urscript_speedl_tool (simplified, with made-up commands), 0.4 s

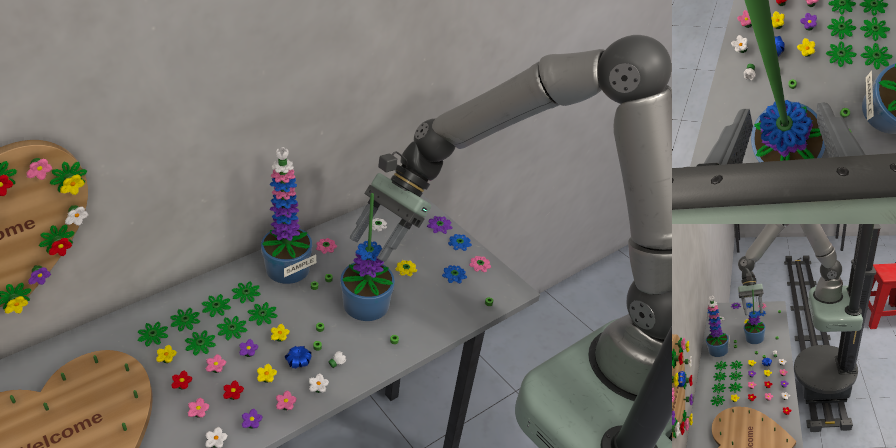R 72 891 953, -51 71 -49, -69 0 73, 61. Camera 1050, 1 66 75, 100 -1 0

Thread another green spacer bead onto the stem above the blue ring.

speedl(in_tool([-0.013, -0.003, -0.025, 0.00, 0.00, 0.00]), a=5)
rq_move(114)
